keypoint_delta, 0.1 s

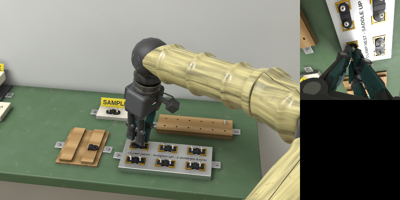R -27 687 917, -14 99 10, -62 -1 -79, 7. Camera 1533, 0 54 84, 100 0 0

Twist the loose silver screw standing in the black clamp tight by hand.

R499500499516500501510501521
